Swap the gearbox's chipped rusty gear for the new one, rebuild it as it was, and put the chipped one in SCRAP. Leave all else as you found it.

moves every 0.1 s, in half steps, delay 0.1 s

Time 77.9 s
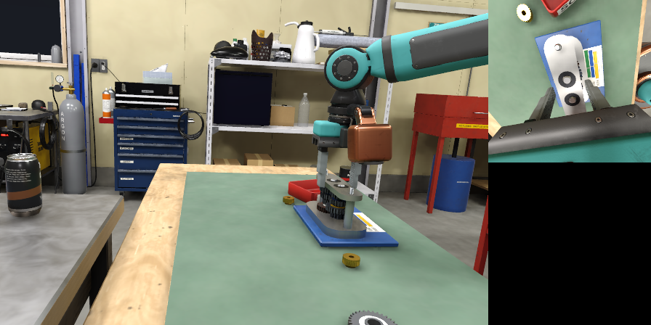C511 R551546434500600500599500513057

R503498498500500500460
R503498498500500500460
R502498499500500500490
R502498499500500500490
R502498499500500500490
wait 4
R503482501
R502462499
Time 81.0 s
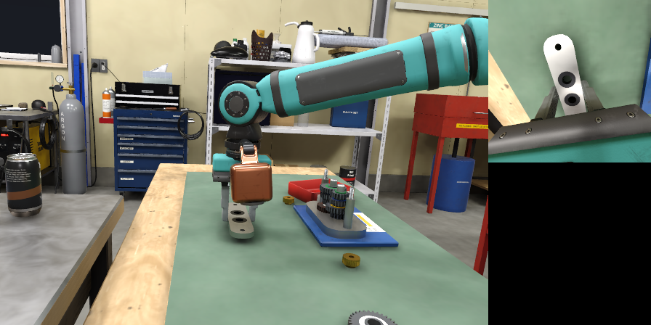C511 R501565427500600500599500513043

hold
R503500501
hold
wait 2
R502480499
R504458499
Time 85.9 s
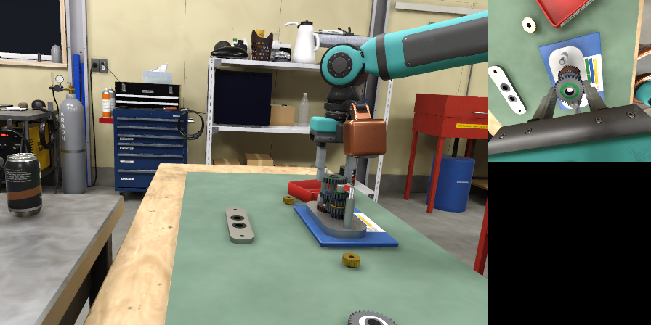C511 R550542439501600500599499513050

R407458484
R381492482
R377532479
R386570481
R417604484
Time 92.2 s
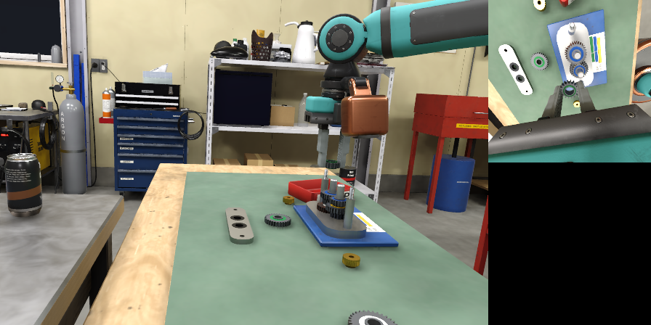C511 R545534426500600500599500513028

R390568456
R418602464
R448624477
R474634486
R489630495
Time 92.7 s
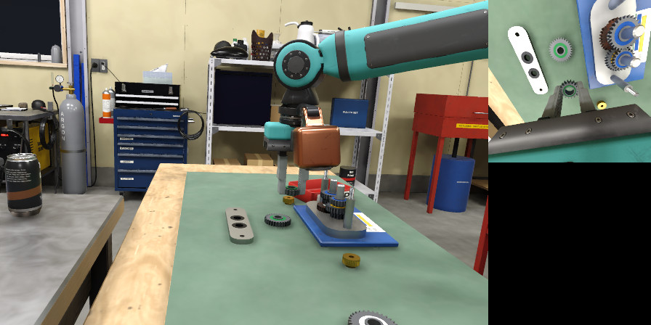C511 R525549419501600500599499513028

R498604497
R502576499
R502544499
R502522499498500501514
hold
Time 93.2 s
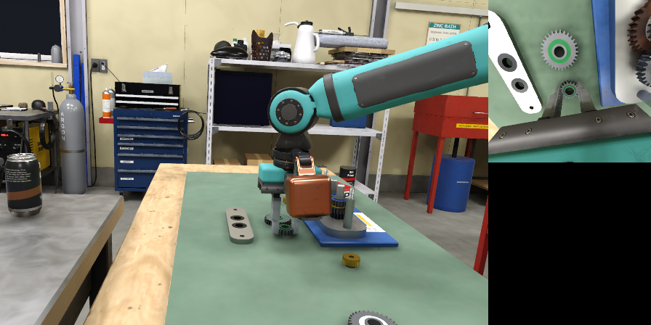C511 R524567418500600500599500513028

hold
hold
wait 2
R503480501
R504460499
R506424501
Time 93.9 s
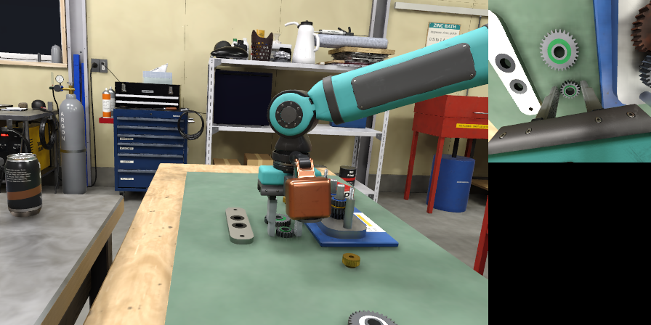C511 R524567418500600499599500513042

R512394507500500500504
R528376520
R548374535500500500506
R574394556
R594422571500500500506
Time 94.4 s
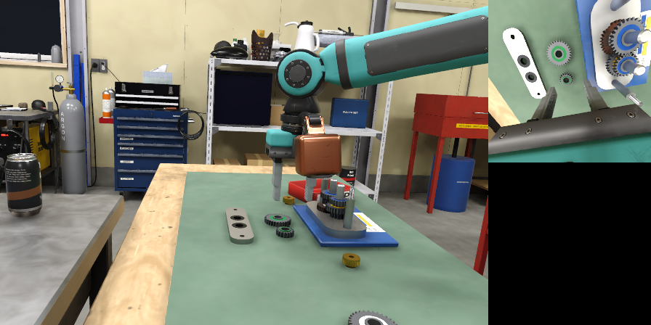C511 R528548421500600499599500513052

R608454584
R609476586
R595488573
R573494554
R547496533
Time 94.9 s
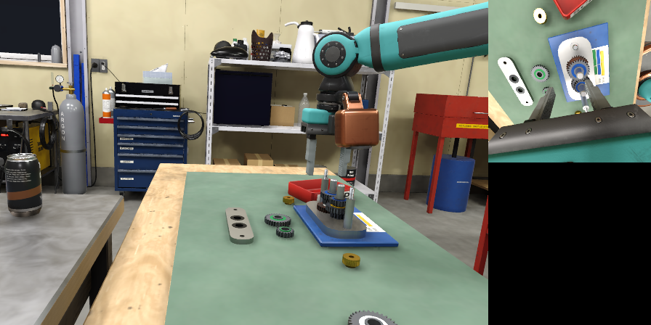C511 R546540436500600499599501513058

R524498518502500499503
hold
hold
hold
hold
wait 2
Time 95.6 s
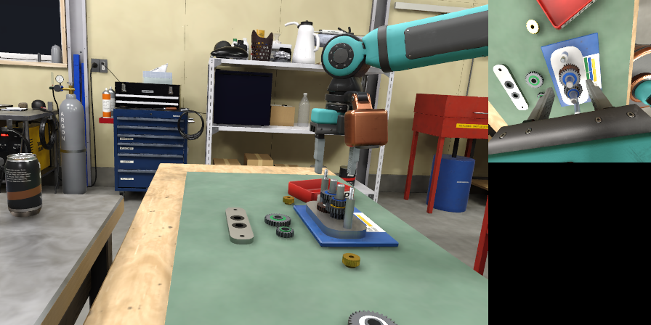C511 R550540439500600499599500513061

R503508498
R503524498
R503546498
R502564499
R502564499
R502552499
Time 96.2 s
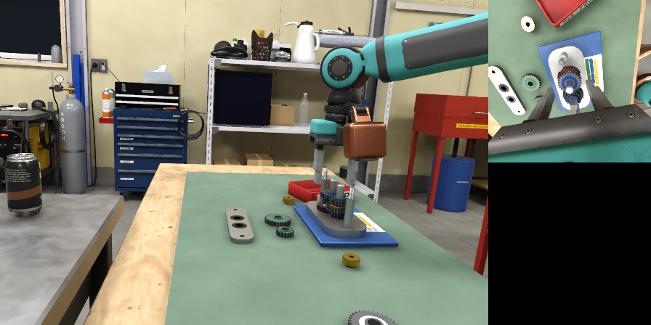C511 R550546439500600499599500513061

R504534499
hold
hold
R502500499
R502498499
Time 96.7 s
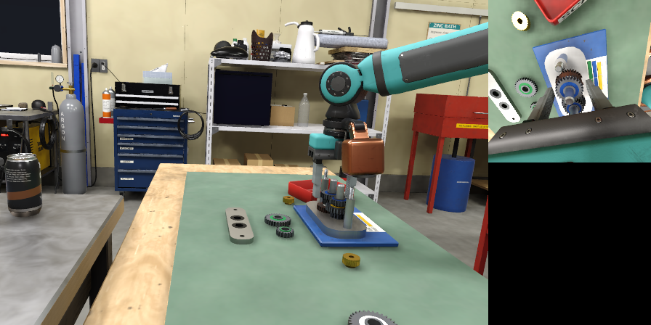C511 R550553439500600499599500513061

R502498499501500502460
R502498499501500502460
R502496499500500500460
R502496499500500500490
R502496499500500500490
R503496501500500500490
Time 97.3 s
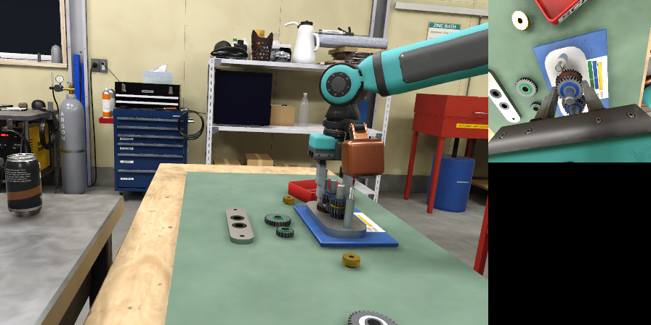C511 R550553439500600500599500513044

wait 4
R503482498
R503462498
R503430498
R500404500
R491394504
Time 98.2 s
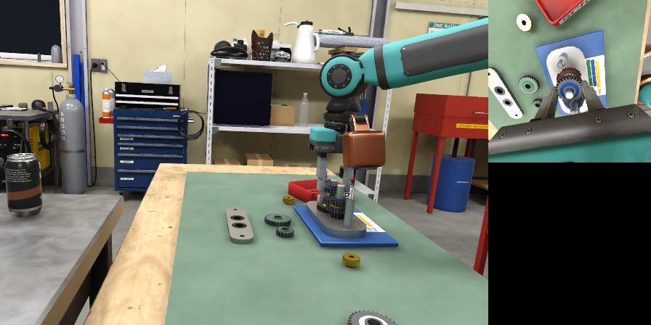C511 R550550439500600500599500513044

R475398512
R442426525
R410456539
R387488550
R377516554
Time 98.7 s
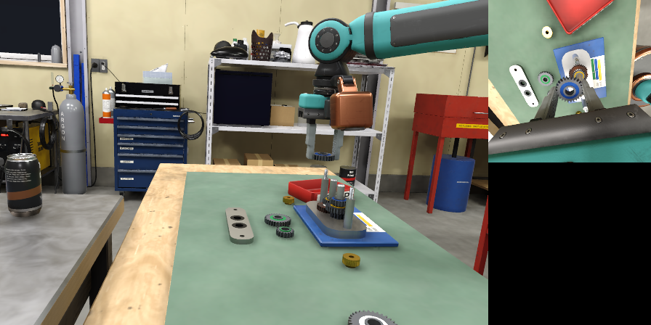C511 R541533443500600499599500513044

R385546551
R401576543
R428606532
R456626520
R478630510
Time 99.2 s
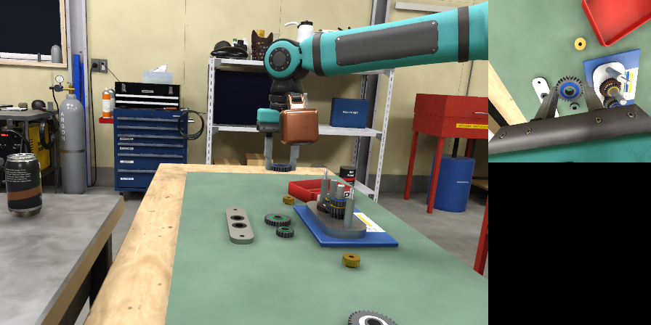C511 R522545452501600499599499513044

R492622503
R498598501
R502570499
R503542501
R503520501500500500514
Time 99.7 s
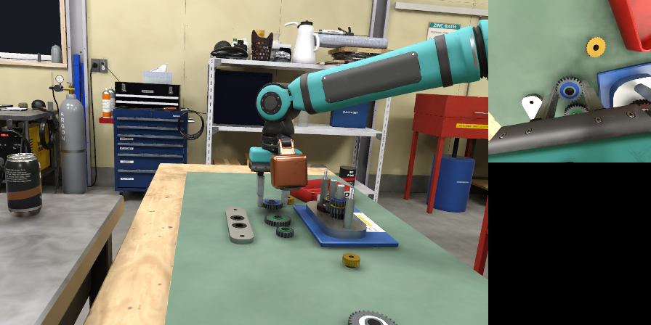C511 R520565452500600500599500513044

hold
hold
R503498498
hold
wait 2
R502484499
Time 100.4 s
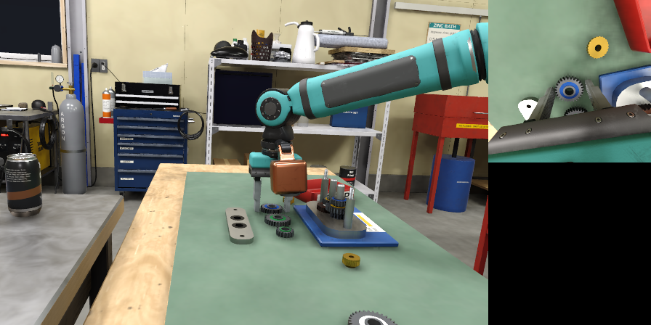C511 R520567452500600500599500513058

R502466499
R503432498
R507402496
R522382485
R538376474501500502497
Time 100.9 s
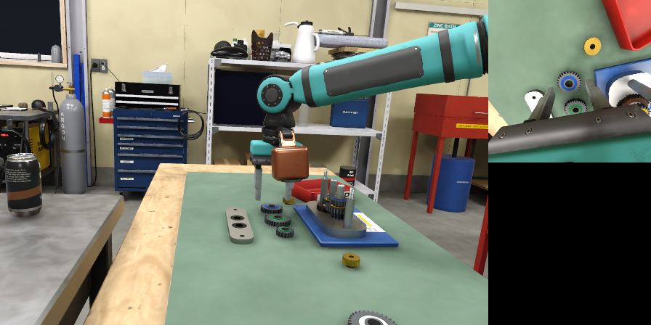C511 R520558452500600500599500513058

R563390455
R584412438500500500497
R601444424
R611468418
R614484415
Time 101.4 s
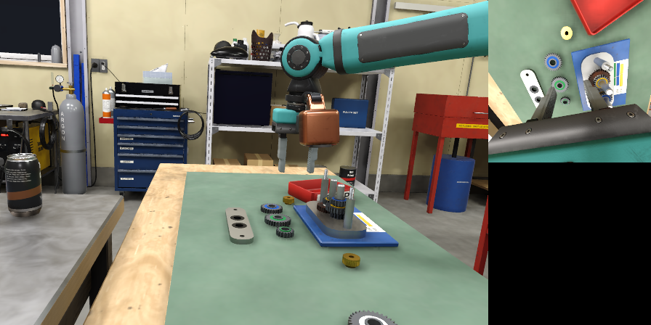C511 R532541443500600500599500513052

R610492420500500500497
R593496434
R568498451
R540498470
R520498484
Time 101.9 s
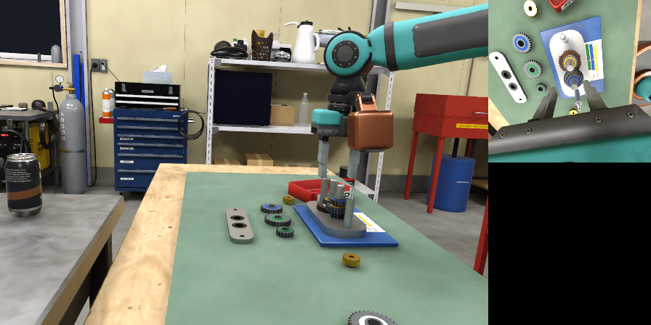C511 R550540430500600500599500513049

hold
hold
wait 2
R504508499
R504522499
R504546499
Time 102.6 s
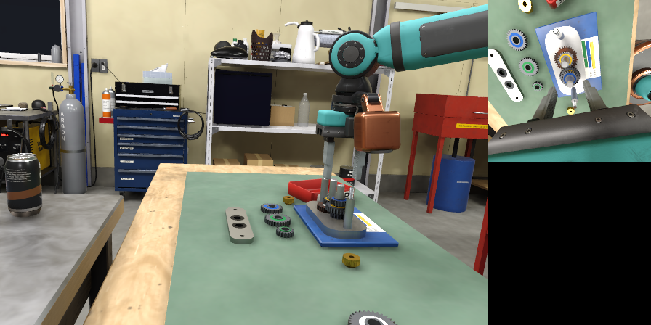C511 R551540429500600500599500513049

R502562499
R502564499
R502554499
R502534499
R504518499
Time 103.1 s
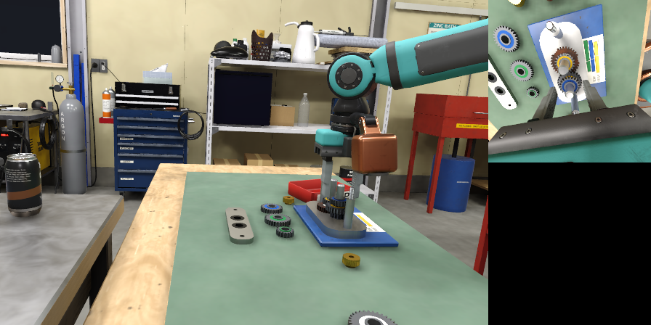C511 R551550429500600500599500513049

hold
hold
R502498499
R502498499500500500460
R502498499500500500460
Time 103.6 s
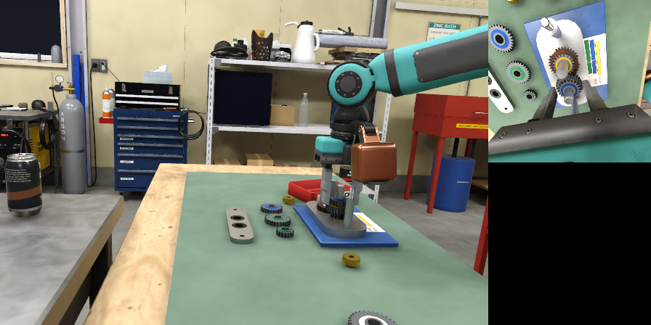C511 R551553429500600500599500513049

R502498499500500500460
R502496499500500500490
R502496499500500500490
R502496499500500500490
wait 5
R503482501
R503462501
R503430501
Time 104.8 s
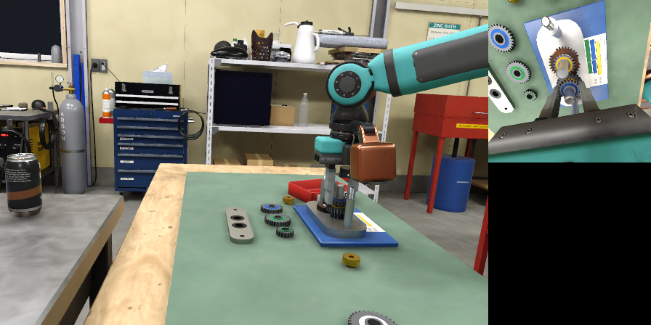C511 R551553428501600500599499513034

R501404497
R493394490
R480398477
R453426452
R427456428
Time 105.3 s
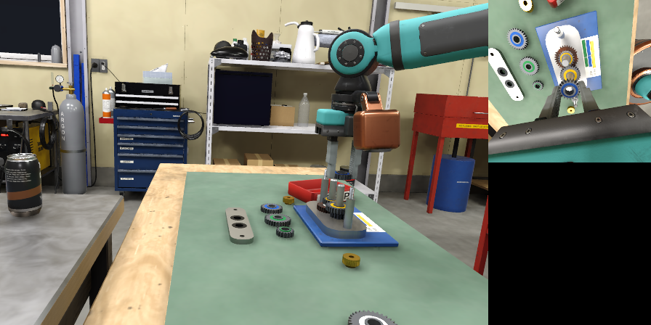C511 R550538428500600500599500513034

R406488411
R398512403
R403542406499500503500
R418574418
R440604439
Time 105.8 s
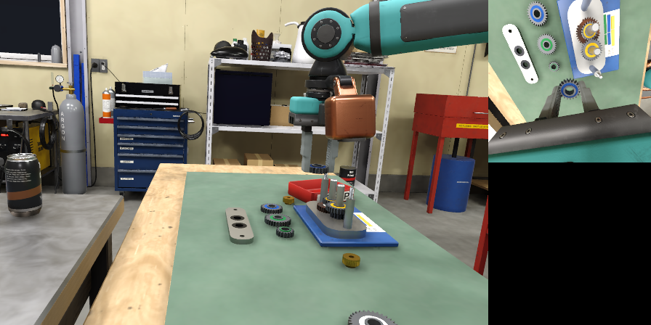C511 R534535413501600500599499513034

R461626461
R481632479
R493626490
R501602494
R503574498
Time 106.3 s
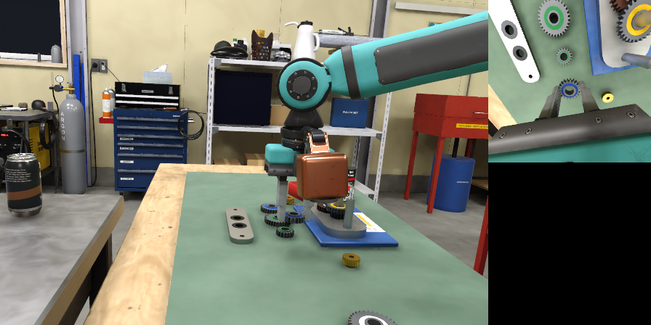C511 R526557405500600500599500513034

R503544498
R502522499500500500514
hold
hold
hold
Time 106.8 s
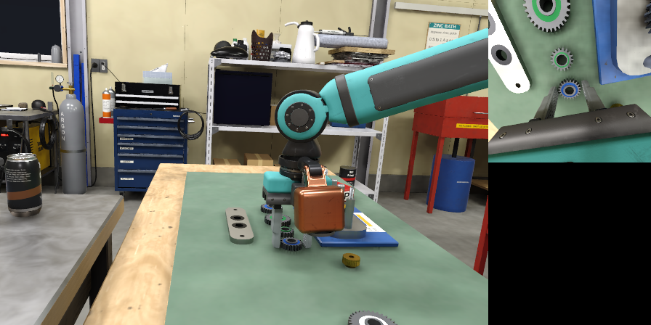C511 R526567405500600500599500513048

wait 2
R503482501
R503464501
R503430501
R506400501
R510376508
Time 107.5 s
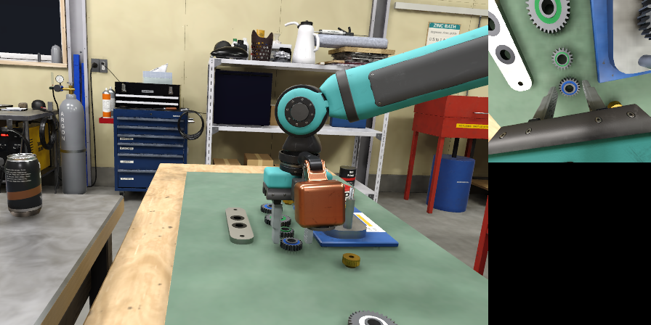C511 R526564405500600500599500513048

R521366517500500500505
R542374537
R564392555500500500506
R585426575
R597456586500500500504
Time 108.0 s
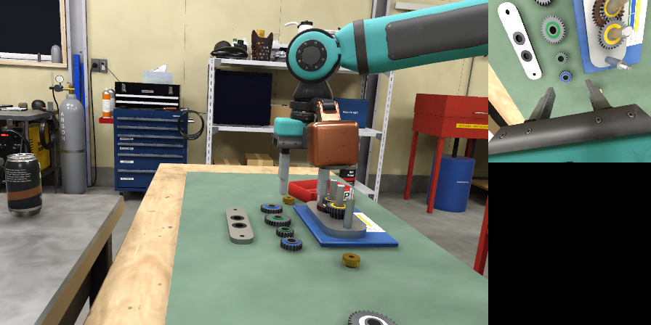C511 R530541409500600500599500513058

R603484592
R599502590
R580516571
R555522549
R532518526
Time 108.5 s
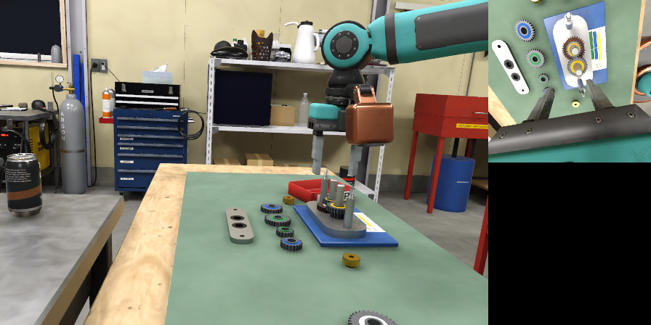C511 R548537425500600499599500513062

hold
hold
hold
hold
R502514499
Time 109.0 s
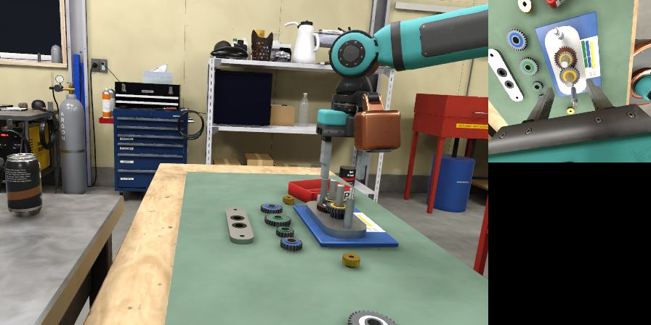C511 R551540429500600500599500513062

R502532499
R502562499
R502582499
R504582499
R504568499
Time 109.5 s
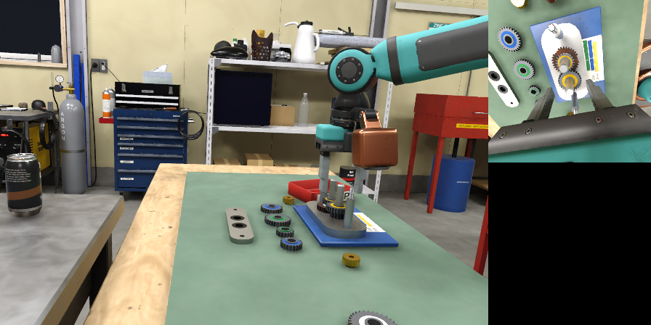C511 R551547429500600500599500513062

R504544499
hold
hold
hold
R502498499
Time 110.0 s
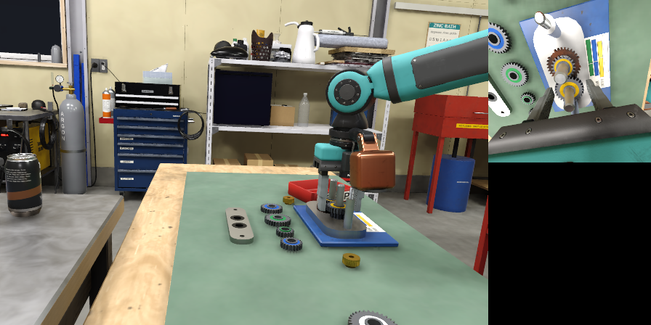C511 R551557429500600500599500513062

R502498499500500500460
R502498499500500500460
R502496499500500500460
R502496499501500502490
R502496499501500502490
R502496499501500502490
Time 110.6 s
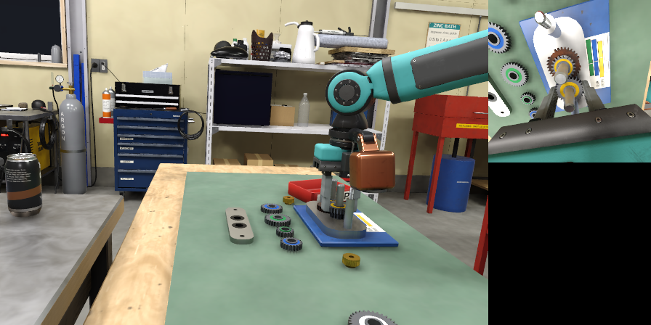C511 R551557429500600500599500513046

hold
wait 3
R503480501
R503458501
R503422501
R503392498
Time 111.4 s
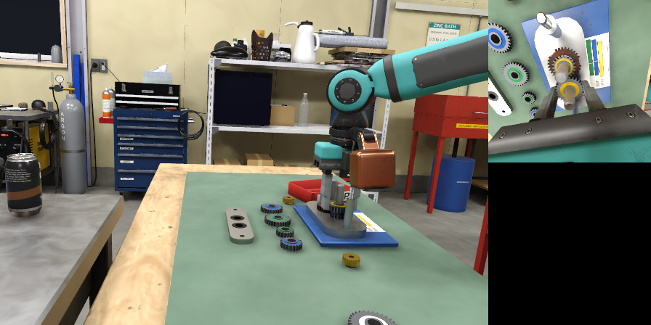C511 R551555429500600500599500513046

R500374493
R494372485
R477398455
R457432423
R439464392
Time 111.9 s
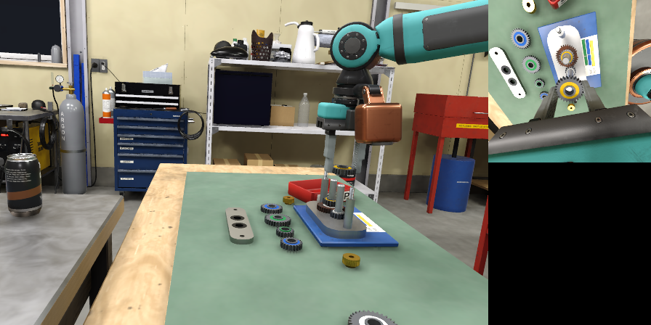C511 R550535427500600500599500513046

R427484371
R423498361
R423512361
R428542370
R437572386498500501500
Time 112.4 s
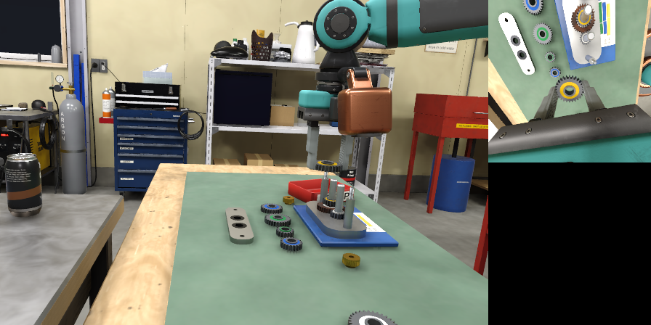C511 R537531405500600501599500513046

R454610415
R472634444
R487644470
R497640488
R501614494
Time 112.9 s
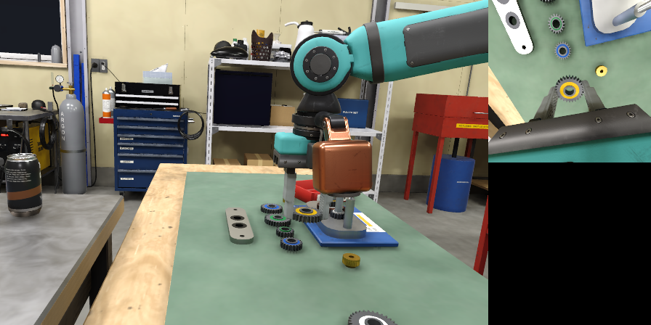C511 R528550389500600500599500513046

R503582498
R503548498
R502524499500500500514
hold
hold
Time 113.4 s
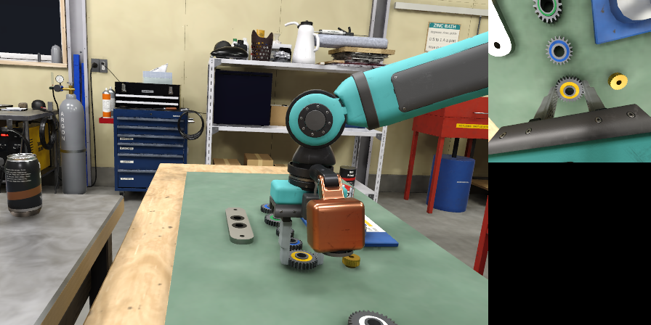C511 R528566388500600500599500513046

hold
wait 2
R503482501
R503462501
R504428502
R507396507
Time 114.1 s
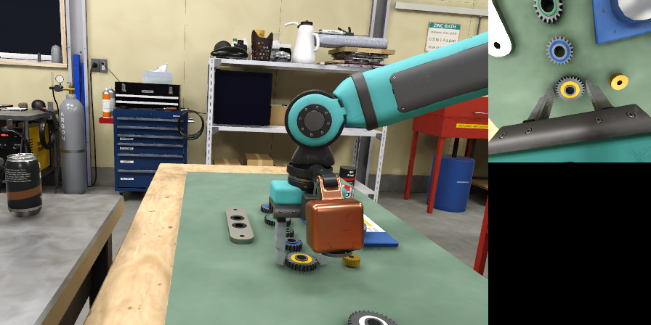C511 R528566389500600500599500513060

R515378526
R524374549500500500496
R538394581
R549420604
R557452623
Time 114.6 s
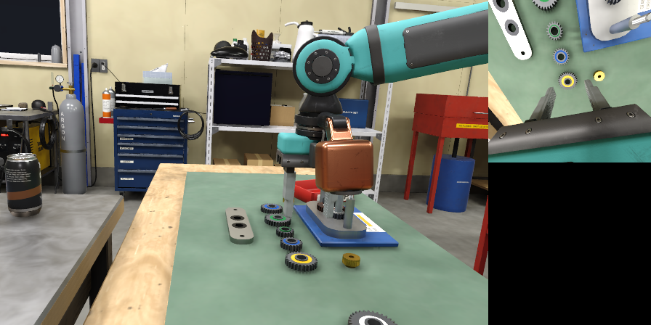C511 R530546394500600500599500513056

R561474633500500500495
R562486637
R563494639500500500497
R563496636
R560498631
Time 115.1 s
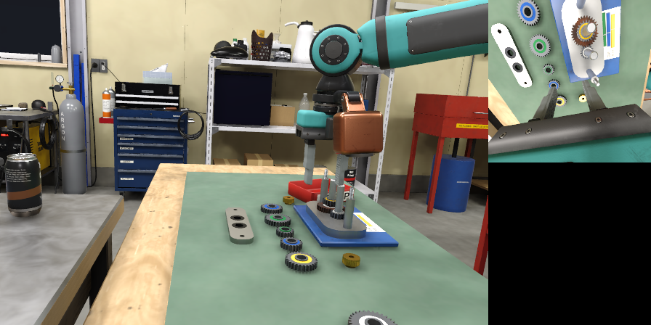C511 R541540418500600499599500513048

R551498608
R539498582
R524498549
R514498524
R507498510
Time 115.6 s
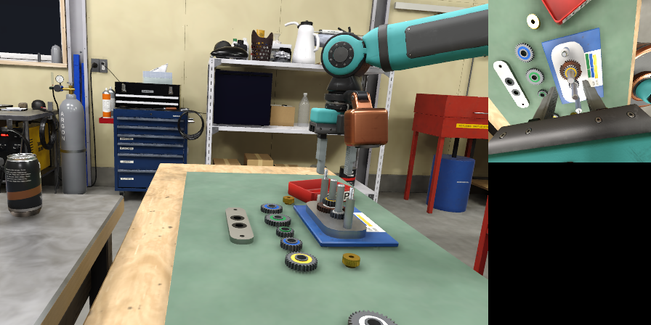C511 R549540438500600499599500513048

hold
hold
hold
R502512499
R502532499
R502562499
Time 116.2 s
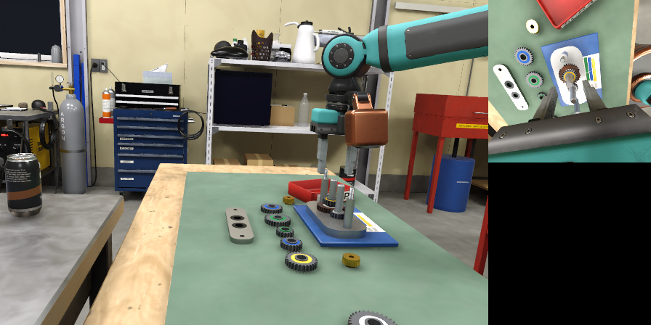C511 R550541439500600499599500513048

R502582499
R503582498
R504568499
R504542499
R504522499
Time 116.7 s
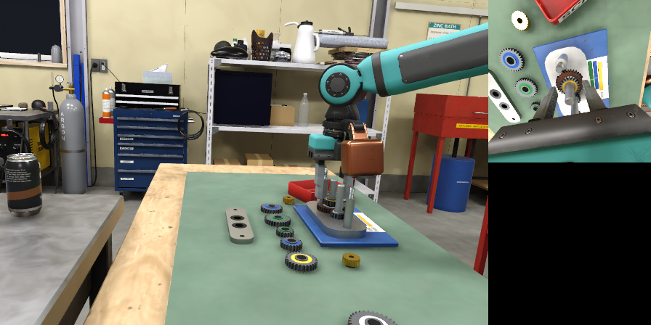C511 R550553439500600499599500513048

hold
hold
hold
R502498499500500500460
R502498499500500500460
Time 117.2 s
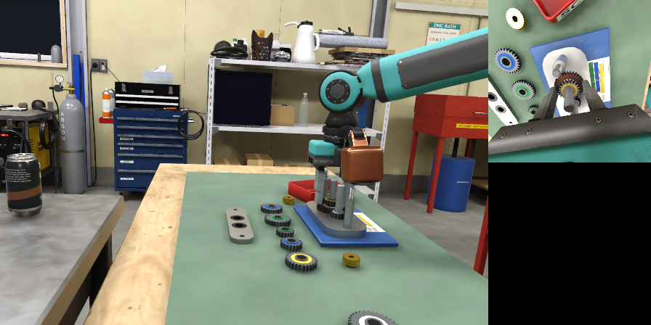C511 R550557439500600499599500513048

R502498499501500502460
R502498499501500502490
R502498499501500502490
R502498499500500500490
hold
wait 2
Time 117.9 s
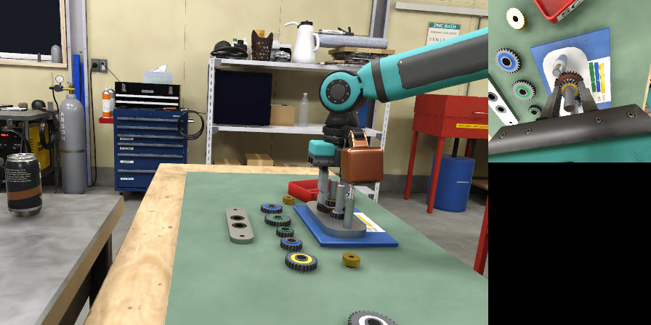C511 R550557439500600499599500513032

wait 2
R503482501
R503462501
R503428501
R503398498
R502376499
R498370504
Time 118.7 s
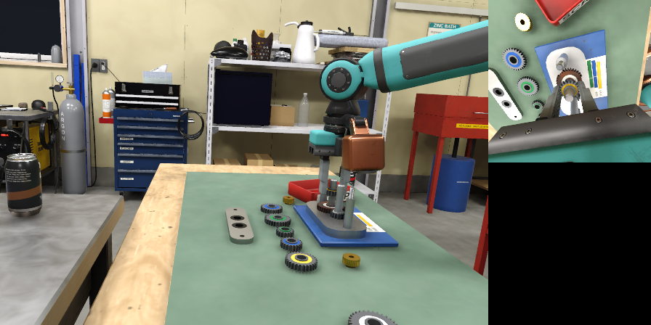C511 R550549439500600499599500513032

R482384520
R460410541
R435442568
R414470590
R401488603
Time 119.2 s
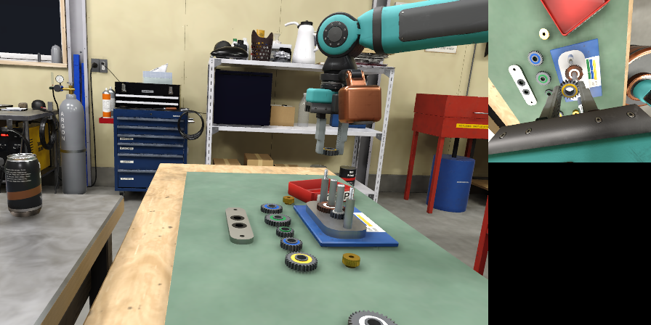C511 R546529444500600499599500513032

R396498610
R396512610
R402532605
R415566592
R434596574
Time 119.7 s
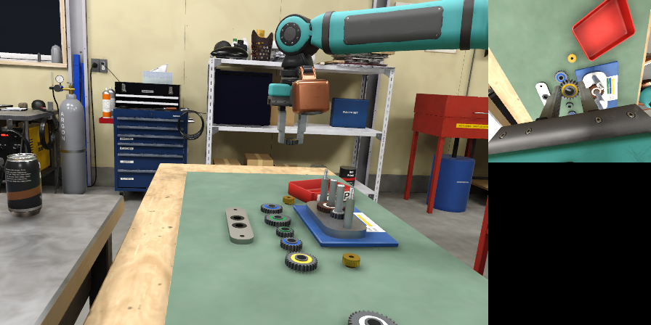C511 R526530463500600499599500513032

R456624549
R476638526
R491640511
R497632502
R502604499
